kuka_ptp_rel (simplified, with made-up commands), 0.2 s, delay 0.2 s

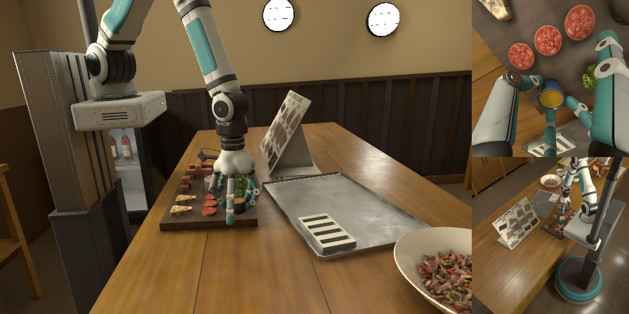R joints 35 40 120 1 20 -43, 418 -247 53, 0 0 -100, 99 13 0, 51, tips 0 -33 147, 101 -33 139, 20 28 147, -19 27 147, -100 -32 139. Torso joints 878. Base. Camera 425 -957 402, 0 95 -30, 100 -2 -7

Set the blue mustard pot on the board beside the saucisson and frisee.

PTP_REL {A1 -0.26, A2 -6.33, A3 2.13, A4 -1.15, A5 4.35, A6 1.30}
GRIP(54.8)
SET_thumb({thumb_x 0.0, thumb_y -2.4, thumb_z 0.0})
SET_index({index_x 1.3, index_y -0.4, index_z -1.0})
SET_middle({middle_x 2.4, middle_y 1.5, middle_z 0.0})
SET_ring({ring_x -1.7, ring_y 2.1, ring_z 0.0})
SET_little({little_x -1.4, little_y -0.7, little_z -1.4})
